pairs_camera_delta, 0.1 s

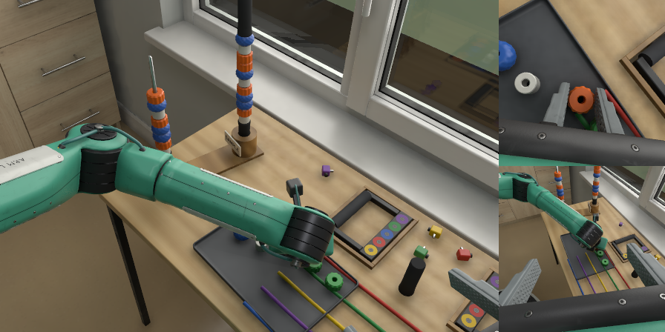R 152 138 462, -33 -29 90, 89 -41 20, 110. L 91 156 961, 1 23 97, 100 4 -2, 32. Base. Camera 817, 1 -70 -71

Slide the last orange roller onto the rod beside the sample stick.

R: position x=+0 y=+0 z=+0 rotation rx=-0.1 ry=+0.0 rz=+0.0 | L: position x=-4 y=-20 z=-16 rotation rx=+0.0 ry=+0.5 rz=+0.2 grip=-32
